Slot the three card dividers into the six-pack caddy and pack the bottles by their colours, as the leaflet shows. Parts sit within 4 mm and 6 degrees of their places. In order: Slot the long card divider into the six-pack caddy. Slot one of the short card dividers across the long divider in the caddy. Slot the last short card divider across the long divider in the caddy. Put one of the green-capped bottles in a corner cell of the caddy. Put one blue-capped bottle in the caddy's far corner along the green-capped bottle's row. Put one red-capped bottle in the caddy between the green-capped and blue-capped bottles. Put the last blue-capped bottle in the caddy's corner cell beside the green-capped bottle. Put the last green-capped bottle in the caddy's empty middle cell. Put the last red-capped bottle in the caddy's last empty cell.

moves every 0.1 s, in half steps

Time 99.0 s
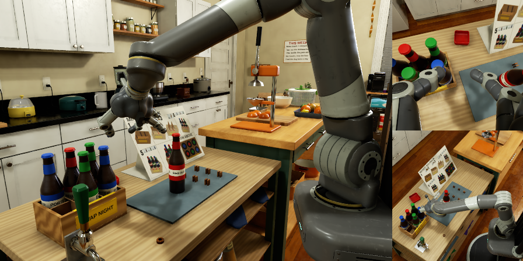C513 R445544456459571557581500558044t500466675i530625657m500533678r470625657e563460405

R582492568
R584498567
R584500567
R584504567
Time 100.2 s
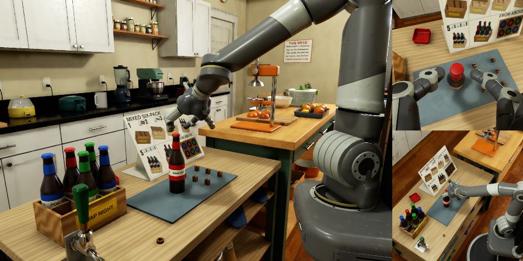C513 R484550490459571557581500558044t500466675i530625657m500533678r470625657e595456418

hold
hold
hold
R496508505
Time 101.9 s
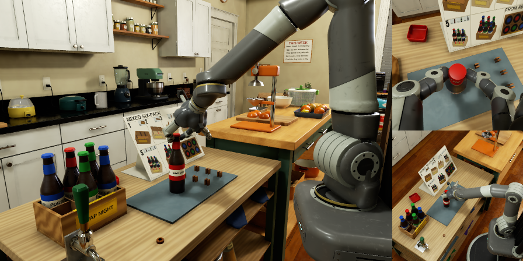C513 R482561494459571557581500558023t500475676i530625657m500522679r470625657e583456416

R500498500t500514494i500494506m500476489r500493506
R500494500t500521490i500493506m500466483r500493506
R501484498i500492506m500468484r500492506
R498468493i500492506m500468485r500492506
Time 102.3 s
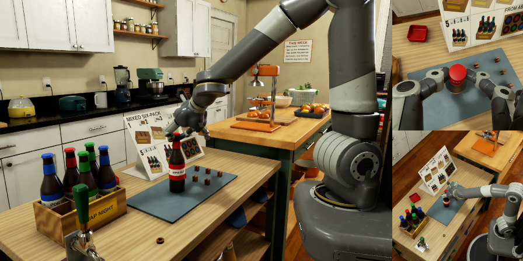C513 R482560494459571557581500558020t500477675i530619662m500520677r470619662e584456416

R495454486i500492506r500492506
R489444471t500520492i500492505r500492505
R481442455i500492505r500492505
R473450436i500492505r500492505
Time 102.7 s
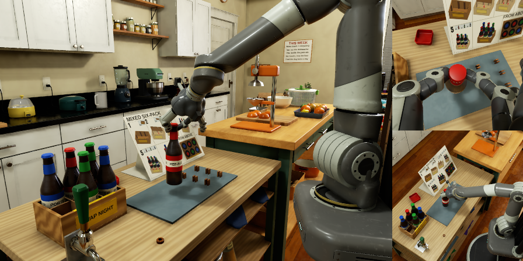C513 R479549488459571557581500558020t500477675i530608669m500520677r470607669e591456417

R466460423i500492505r500492505
R460468414i500492504r500492504
R459472408
R461474407i500496502r500495502
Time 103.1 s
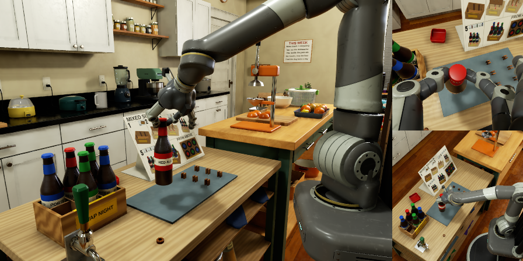C513 R471541469459571558581500558020t500477675i530599675m500520677r470598675e590456415

R461472407i500496502r500496502
R458472407
R458474407
R457474409
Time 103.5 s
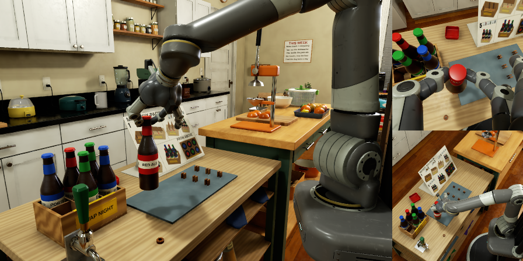C513 R462536448459571558582500558020t500477675i530595676m500520677r470595676e584456412

R454474412
R446478416
R438480422
R428484432
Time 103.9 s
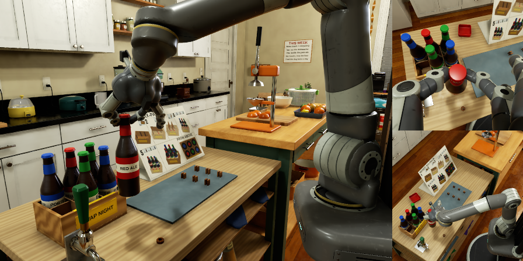C513 R450531430459571558582500558020t500477675i530595676m500520677r470594677e572458406

R420488443e426522456
R413492456
R407494467
R407500489
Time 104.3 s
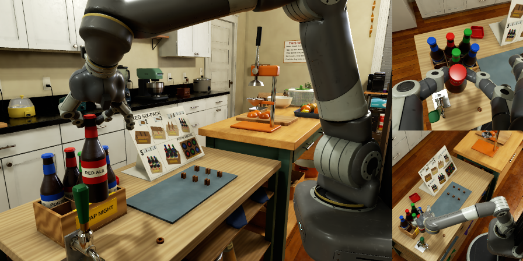C513 R433530420460571558582499558020t500477675i530595676m500520677r470594677e554464397

R410504506
R422510523
R437516532
R457518533
